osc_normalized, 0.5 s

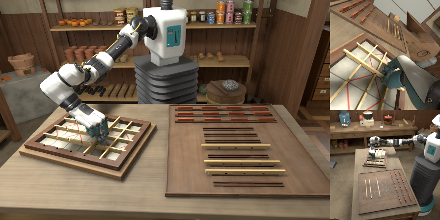R 481 -545 51, -1 4 -100, 71 70 2, 1, tips 15 40 124, 21 56 125, 4 55 124, -9 38 59, -21 38 55. Base. Camera 1178 -642 531, -77 40 -50, 48 88 -3

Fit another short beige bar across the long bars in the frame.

[-0.001, 0.000, -0.060, 0.000, 0.000, 0.000, 1.00, 0.000, 0.000, 0.000, 0.000, 0.000, 0.000, 0.000, 0.000, 0.000, 0.000, 0.000, 0.000, 0.000, 0.000, 0.000, 0.000, 0.000, 0.000]
